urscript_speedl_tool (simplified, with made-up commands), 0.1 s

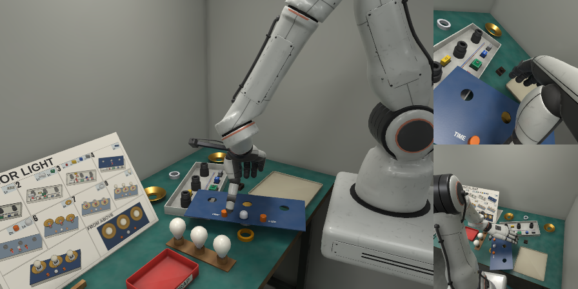R 54 500 860, -1 100 4, 24 -4 97, 136, tips 21 -35 164, 30 162 168, 6 163 168, -18 164 164, -40 160 136. Base. Camera 594, 0 37 93, 100 1 0

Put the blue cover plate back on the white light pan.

speedl(in_tool([-0.043, -0.049, -0.006, 0.00, 0.00, 0.00]), a=5)
rq_move(0)
set_thumb([0.000, 0.000, 0.000])
set_index([0.000, 0.000, 0.000])
set_middle([0.000, 0.000, 0.000])
set_ring([0.000, 0.000, 0.000])
set_little([0.000, 0.000, 0.000])
set_base([0.000, 0.000, 0.00])
